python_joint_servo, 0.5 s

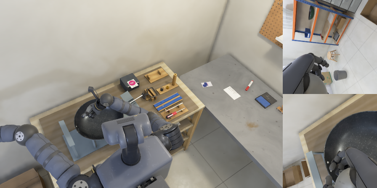R joints 45 13 -41 108 45 -90 120, 520 63 301, -3 89 -46, 64 -33 -69, 5, tips 18 32 106, 18 62 108, 6 43 74, -10 40 66, -21 39 60. L joints 106 15 121 52 4 67 -137, 440 671 325, -57 -5 -82, 8 -100 0, 57, tips 18 2 125, 15 -98 125, 7 -43 74, -10 -40 66, -21 -39 60. Torso joints 771. Base. Camera -292 187 1478, 52 -34 -78, -54 -84 2
right.servo_j([0.780, 0.233, -0.708, 1.893, 0.791, -1.575, 2.097])
right.gripper.move(0.005)
right.move_thumb(0.018, 0.032, 0.106)
right.move_index(0.018, 0.062, 0.108)
right.move_middle(0.006, 0.043, 0.074)
right.move_ring(-0.010, 0.040, 0.066)
right.move_little(-0.021, 0.039, 0.060)
left.servo_j([1.854, 0.266, 2.108, 0.914, 0.062, 1.178, -2.396])
left.gripper.move(0.057)
left.move_thumb(0.018, 0.002, 0.125)
left.move_index(0.015, -0.098, 0.125)
left.move_middle(0.007, -0.043, 0.074)
left.move_ring(-0.010, -0.040, 0.066)
left.move_little(-0.021, -0.039, 0.060)
torso.move(0.771)
base.move(0.000, 0.000, 0.000)

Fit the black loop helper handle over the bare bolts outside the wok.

right.move_index(0.019, 0.061, 0.108)
right.move_middle(0.006, 0.044, 0.074)
left.servo_j([1.854, 0.265, 2.108, 0.915, 0.062, 1.178, -2.395])
left.gripper.move(0.071)
left.move_thumb(0.015, 0.012, 0.123)
left.move_index(0.015, -0.105, 0.124)
left.move_middle(0.007, -0.043, 0.073)
left.move_ring(-0.010, -0.040, 0.065)
base.move(0.000, 0.000, -0.003)
